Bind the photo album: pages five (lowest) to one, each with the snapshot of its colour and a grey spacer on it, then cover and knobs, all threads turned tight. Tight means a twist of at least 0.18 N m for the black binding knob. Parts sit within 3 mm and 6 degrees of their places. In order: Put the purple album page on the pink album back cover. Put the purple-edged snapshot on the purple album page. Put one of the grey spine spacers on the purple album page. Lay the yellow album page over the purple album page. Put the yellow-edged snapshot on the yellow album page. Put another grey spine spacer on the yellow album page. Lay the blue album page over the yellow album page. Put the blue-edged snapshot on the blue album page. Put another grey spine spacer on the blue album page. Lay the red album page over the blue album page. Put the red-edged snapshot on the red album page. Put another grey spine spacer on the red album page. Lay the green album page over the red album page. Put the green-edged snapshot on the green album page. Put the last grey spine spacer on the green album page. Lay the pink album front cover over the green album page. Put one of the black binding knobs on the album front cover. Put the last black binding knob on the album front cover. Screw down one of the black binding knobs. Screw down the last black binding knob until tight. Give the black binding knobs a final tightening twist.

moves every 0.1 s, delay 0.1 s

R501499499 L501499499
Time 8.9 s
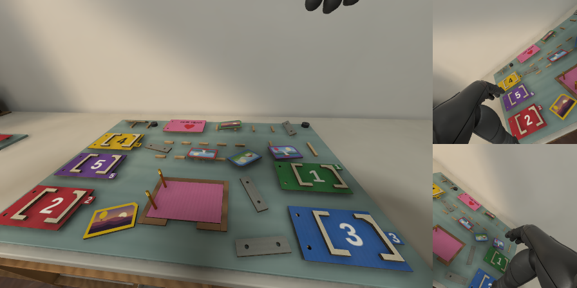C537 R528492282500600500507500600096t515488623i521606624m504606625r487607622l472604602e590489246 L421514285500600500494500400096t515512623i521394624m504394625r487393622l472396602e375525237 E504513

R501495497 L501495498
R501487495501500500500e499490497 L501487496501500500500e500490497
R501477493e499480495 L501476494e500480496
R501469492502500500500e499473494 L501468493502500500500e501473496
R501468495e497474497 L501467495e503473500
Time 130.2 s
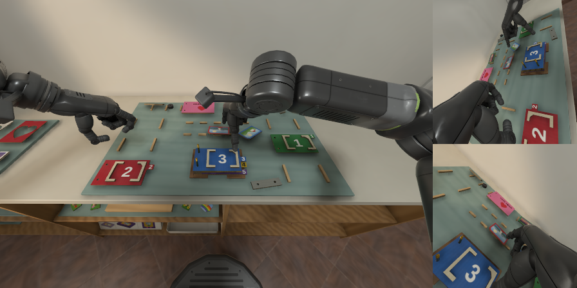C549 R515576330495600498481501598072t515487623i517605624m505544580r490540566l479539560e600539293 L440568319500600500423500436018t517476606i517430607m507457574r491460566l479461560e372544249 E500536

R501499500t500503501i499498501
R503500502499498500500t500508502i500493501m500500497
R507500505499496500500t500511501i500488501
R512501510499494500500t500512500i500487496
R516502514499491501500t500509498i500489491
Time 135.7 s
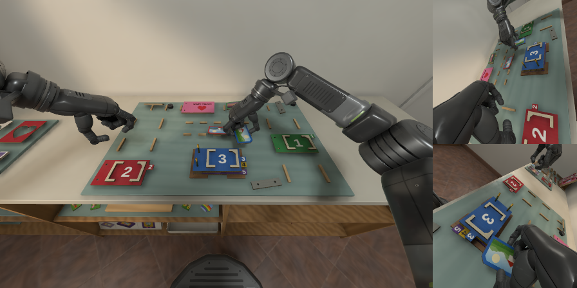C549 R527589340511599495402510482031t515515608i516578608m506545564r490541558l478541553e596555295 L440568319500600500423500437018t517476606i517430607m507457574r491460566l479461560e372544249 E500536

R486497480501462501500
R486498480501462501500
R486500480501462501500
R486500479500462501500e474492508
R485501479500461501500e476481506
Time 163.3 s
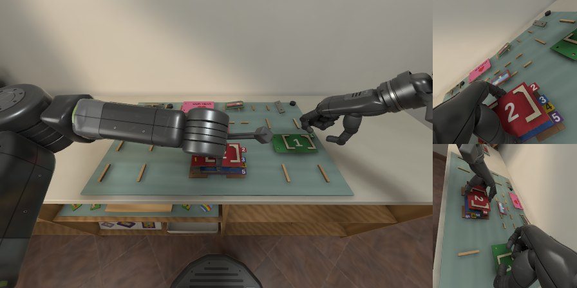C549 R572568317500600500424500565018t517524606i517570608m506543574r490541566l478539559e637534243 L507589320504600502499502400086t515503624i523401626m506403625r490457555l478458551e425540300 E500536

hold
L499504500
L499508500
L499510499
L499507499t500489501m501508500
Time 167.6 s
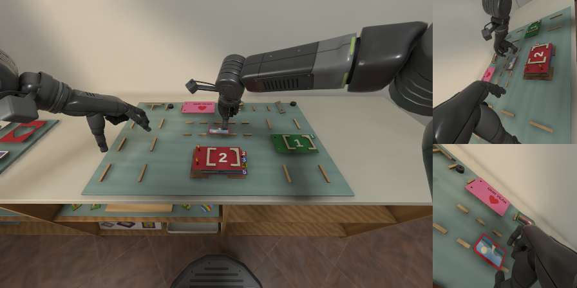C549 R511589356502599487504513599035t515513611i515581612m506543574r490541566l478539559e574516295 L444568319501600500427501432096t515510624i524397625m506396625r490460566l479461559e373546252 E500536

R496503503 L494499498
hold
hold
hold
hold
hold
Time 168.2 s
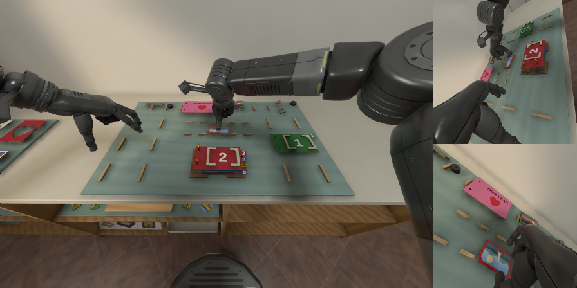C549 R508592358501599487509513599035t515513611i515581612m506543574r490541566l478539559e570521297 L440568318500600500423500436096t515510624i524397625m506396625r490460566l479461559e372546249 E500536

R502499499 L502499500
L503498500
hold
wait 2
R501506499 L501499498
R501513499
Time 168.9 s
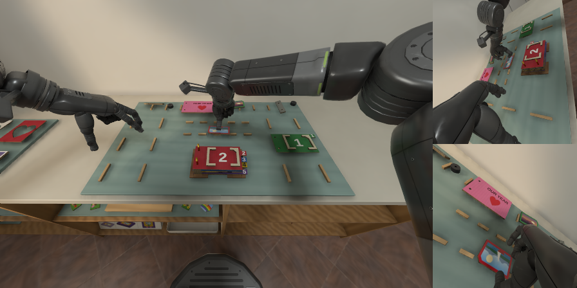C549 R508592358501599487509513599035t515513611i515581612m506543574r490541566l478539559e571521297 L440568319500600500423500436096t515510624i524397625m506396625r490460566l479461559e372546250 E500536

R501519499
R501518499
R501516499
R501511499
Re502508502
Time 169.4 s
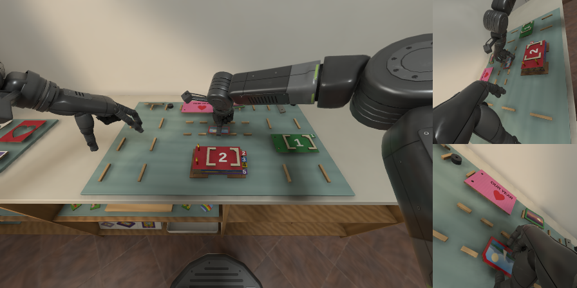C549 R508600358501599487509513599035t515513611i515581612m506543574r490541566l478539559e570525299 L440568318500600500423500436096t515510624i524397625m506396625r490460566l479461559e372546250 E500536

R501501499
hold
Rt501503496i501497496
Rt501505496i501495496
Ri501495497
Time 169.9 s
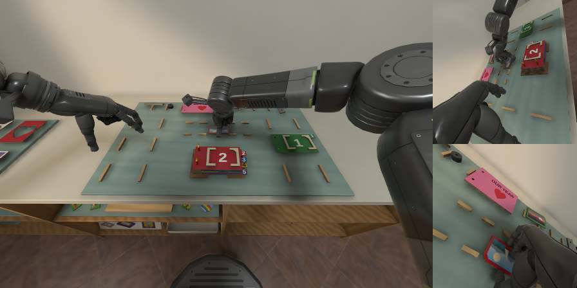C549 R508601358501599487509513599033t516514610i515581611m506543574r490541566l478539559e571527299 L440568318500600500423500436096t515510624i524397625m506396625r490460566l479461559e372546250 E500536

Rt500501500i500499500
Rt499503500i500496500m500500498r500500498l501500498
Rm500500497r500500497
Ri501495499m500500497r500500497l501500497
Rt501504500m500500497r500500497
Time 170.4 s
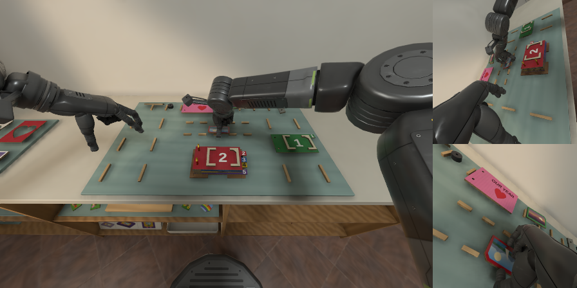C549 R508601358501599487509513599030t516516608i516579609m506543572r490541563l479539558e571527299 L440568318500600500423500436096t515510624i524397625m506396625r490460566l479461559e372546250 E500536

Rm500500497r500500497l500500498
Rm500500497r500500497l500500498
hold
Rt500504499m500500497r500501498l500501498
R500497499
R500493499
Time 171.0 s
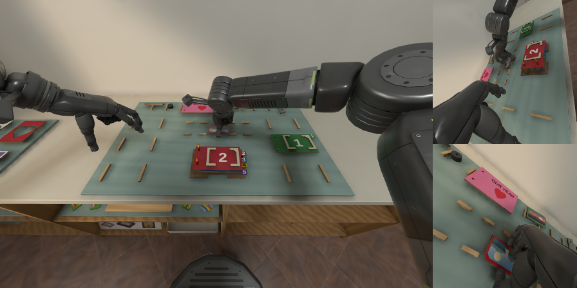C549 R508601358501599487509513599030t516516608i516579609m506543567r490541559l479540554e571527299 L440568318500600500423500436096t515510624i524397625m506396625r490460566l479461559e372546250 E500536

R500489499500499500500m500501498r500501499l500501499
R501486498501498500500
R502486496501493500500
R502488493500485501500
R501490489500476501500e520498496
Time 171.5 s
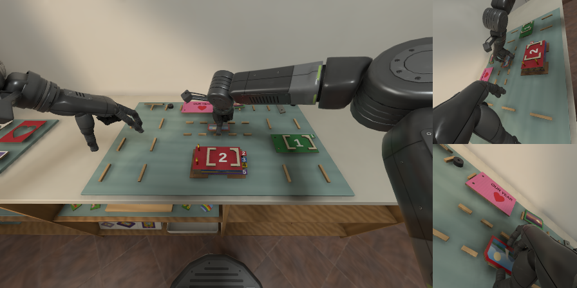C549 R508596358502599488503512599031t516516608i516579609m506544564r490542558l478541552e574525298 L440568318500600500423500436096t515510624i524397625m506396625r490460566l479461559e372546250 E500536

R501490486500469501500e524500495
R501489484501465501500e526503495
R501488483500463501500e526506495
R502492482500461501500
R501490483500461501500
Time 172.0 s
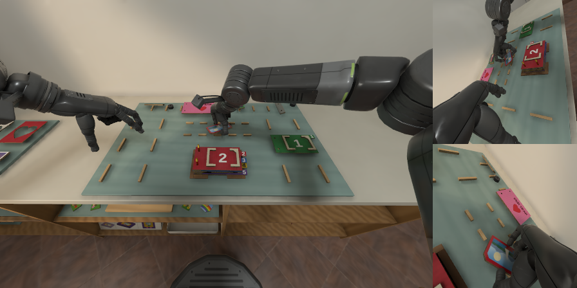C549 R508592351507599490452512587031t516516608i516579609m506544564r490542558l478541552e586526296 L440568318500600500423500436096t515510624i524397625m506396625r490460566l479461559e372546250 E500536

R502490483500461501500
R502490482500461501500
R502491482500461501500e508516501
R502493483500462501500
R502494483500461500500
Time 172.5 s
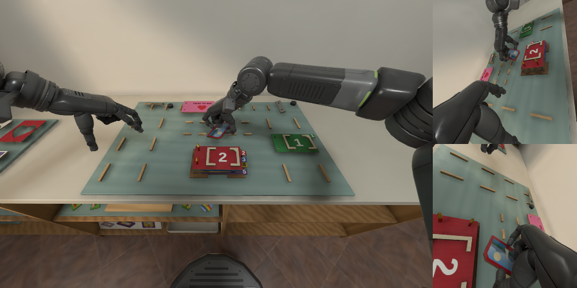C549 R509588344510599495412511546031t516516608i516579609m506544564r490542558l478541552e592533295 L440568318500600500423500436096t515510624i524397625m506396625r490460566l479461559e372546250 E500536

R503497483499461500500
R502497482499461500500
R502498482499461501500e489512506
R502498482499461501500e485508507
R503498483499461501500e483507507
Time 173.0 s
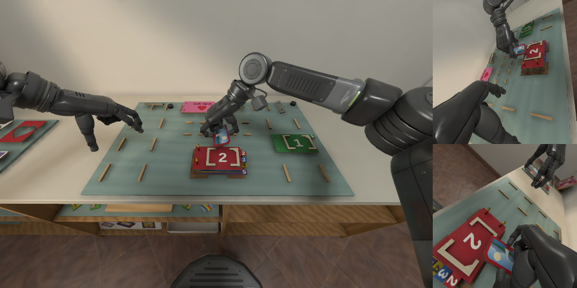C549 R509587335510599502403510478031t516516608i516579609m506544564r490542558l478541552e589541298 L440568318500600500423500436096t515510624i524397625m506396625r490460566l479461559e372546250 E500536

R502499483499461500500e480507507
R502499483500462500500e479505507
R502500482500461500500e479504506
R503500482500461500500e478503506
R503500483499461500500e478502505
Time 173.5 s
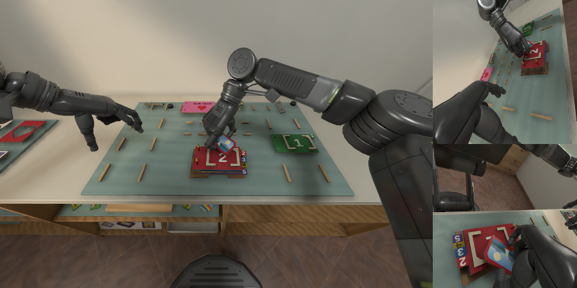C549 R510587328507600506435509424031t516516608i516579609m506544564r490542558l478541552e580543301 L440568318500600500423500436096t515510624i524397625m506396625r490460566l479461559e372546250 E500536

R503500484499462499500e478501504
R503501485499465499500e480500504
R502501486500469499500e483498503
R502502489500477500500e490494501
R502504493500485500500e493493500
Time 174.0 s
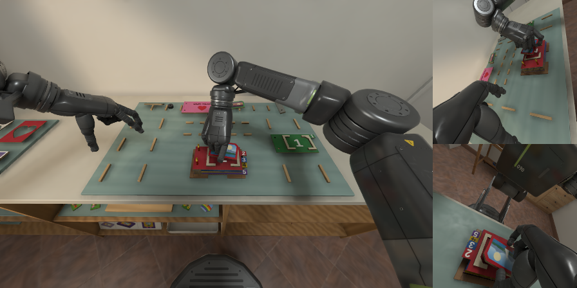C549 R511588321503600508488509401031t516516608i516579609m506544564r490542558l478541552e573543302 L440568318500600500423500436096t515510624i524397625m506396625r490460566l479461559e372546250 E500536

R502505496500492500500e496495500
hold
hold
hold
hold
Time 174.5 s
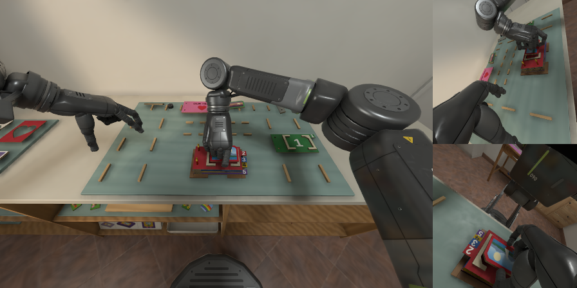C549 R511589320503600509498509400031t516516608i516579609m506544564r490542558l478541552e572541302 L440568318500600500423500436096t515510624i524397625m506396625r490460566l479461559e372546250 E500536

R501499499498501499500
R500500500496501499500
R500502501493502499500
R500502501492502499500
R500502501493502499500
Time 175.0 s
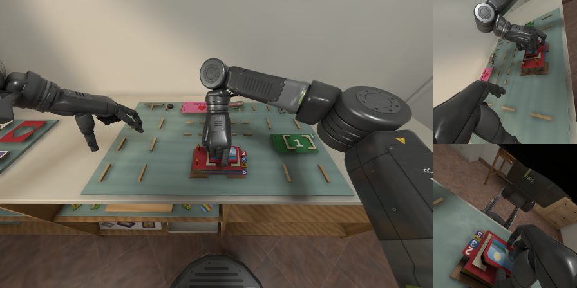C549 R511590320504600502496502400031t516516608i516579609m506544564r490542558l478541552e570542303 L440568318500600500423500436096t515510624i524397625m506396625r490460566l479461559e372546250 E500536

R500501500495501499500
R501500500497500499500
hold
R501499499
hold
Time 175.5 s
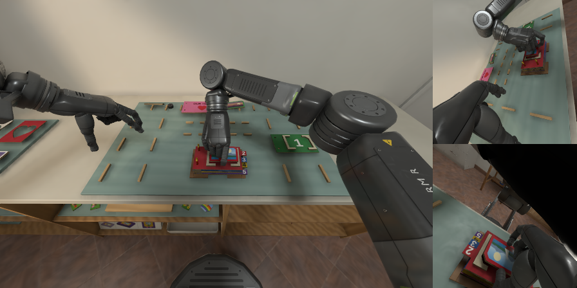C549 R511591320506600496496496400031t516516608i516579609m506544564r490542558l478541552e567545303 L440568318500600500423500436096t515510624i524397625m506396625r490460566l479461559e372546250 E500536

hold
R501501499
R501503499
R501505499
R501505499
R500503498
R499501497
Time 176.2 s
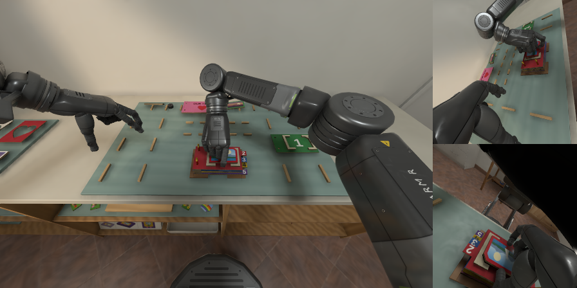C549 R511593320506600496496496400031t516516608i516579609m506544564r490542558l478541552e567546303 L440568318500600500423500436096t515510624i524397625m506396625r490460566l479461559e372546250 E500536

R499501497499501500500
R500501498
R501501499499500501500
R501501499499499502500
R501501500
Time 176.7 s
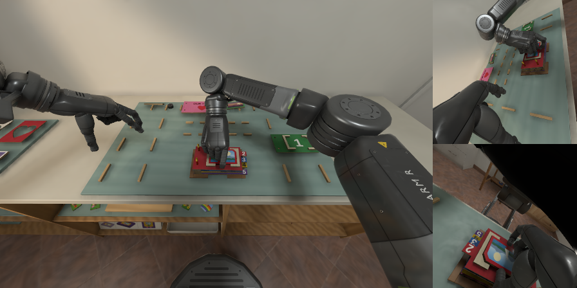C549 R510593319505600494495495400031t516516607i516579609m506544564r490542558l478541552e567547303 L440568318500600500423500436096t515510624i524397625m506396625r490460566l479461559e372546250 E500536

R502501500500500502500
hold
hold
hold
hold
